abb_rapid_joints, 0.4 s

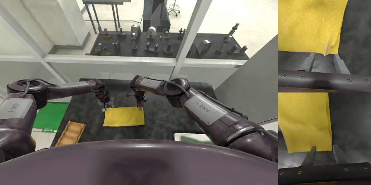R joints 64 -12 -124 32 -60 13 51, 477 -7 841, -14 -4 -99, 99 3 -14, 44. L joints 66 34 -112 69 -49 -7 -51, 475 240 840, 0 0 -100, -5 100 0, 50. Torso joints 924. Base. Head 0 58. Camera 127 2 1621, 53 0 -85, 0 -100 0
T_ROB_R: MoveAbsJ [64.2,-11.7,-124.0,31.7,-59.8,13.2,50.6], vmax, fine, tool0;
T_ROB_R: g_MoveTo 43.9;
T_ROB_L: MoveAbsJ [65.7,34.1,-112.3,69.3,-49.5,-7.3,-50.6], vmax, fine, tool0;
T_ROB_L: g_MoveTo 49.7;
Set_torso [924.3];
Set_base [0.0,0.0,0.0];
Set_head [0.0,57.9];

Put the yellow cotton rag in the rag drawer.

T_ROB_R: MoveAbsJ [67.9,0.6,-114.4,52.7,-61.1,0.2,65.9], vmax, fine, tool0;
T_ROB_R: g_MoveTo 41.0;
T_ROB_L: MoveAbsJ [67.7,35.7,-111.4,73.3,-52.0,-8.2,-49.0], vmax, fine, tool0;
T_ROB_L: g_MoveTo 46.7;
Set_base [0.1,0.0,0.0];
